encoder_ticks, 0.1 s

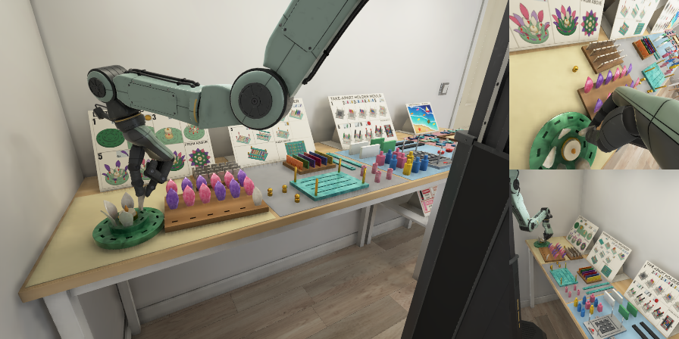R joints 3 28 74 -10 -113 111, 627 -42 94, 10 41 -91, -47 -79 -40, 0, tips 20 46 148, 22 64 150, 8 54 76, -14 52 68. Torso joints 832. Base. Camera 208 425 357, 24 -90 -36, -97 -25 -2
2082,2365,2887,1936,767,3315,0,20,46,148,22,64,150,8,54,76,-14,52,68,832,0,0,2048

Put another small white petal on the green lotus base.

2081,2364,2888,1933,767,3315,0,23,56,145,24,55,147,8,54,76,-14,52,68,832,0,0,2048
